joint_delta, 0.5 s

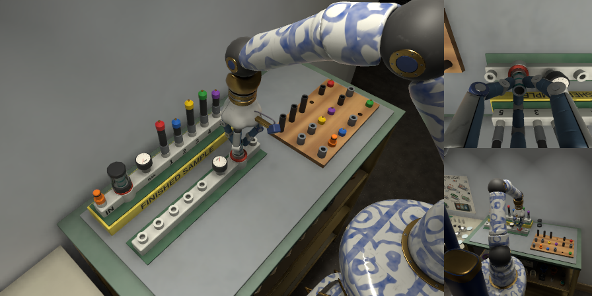R joints -29 32 -22 98 15 52 -64, 529 113 92, 1 1 -100, 41 91 1, 14, tips 0 -13 146, 14 8 146, -13 8 146. Torso joints 525. Base. Camera 123 524 770, 48 -42 -77, -66 -75 -1

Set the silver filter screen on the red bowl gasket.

R500500500499500501500509t500494500i505503501m495503500
